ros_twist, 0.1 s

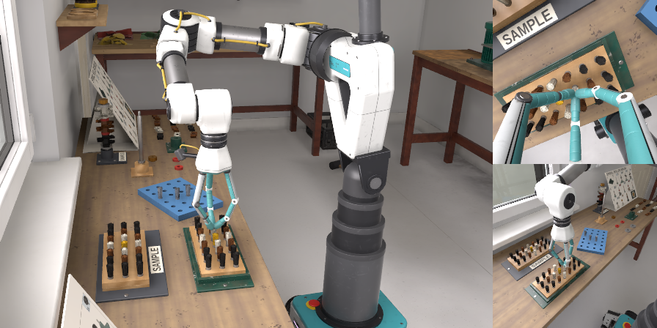R 424 65 69, 0 0 -100, -87 -49 0, 0, tips 0 -6 199, 6 4 198, -5 4 198. Base. Camera 690 1234 700, -26 -89 -37, -96 27 2

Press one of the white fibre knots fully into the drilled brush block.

twist: {linear: {x: 0.031, y: -0.004, z: 0.029}, angular: {x: 0.00, y: 0.00, z: 0.00}}
gripper: {position: 0.000}
thumb: {thumb_x: 0.000, thumb_y: 0.000, thumb_z: 0.000}
index: {index_x: 0.000, index_y: 0.000, index_z: 0.000}
middle: {middle_x: 0.000, middle_y: 0.000, middle_z: 0.000}
cmd_vel: {linear: {x: 0.000, y: 0.000}, angular: {z: 0.00}}
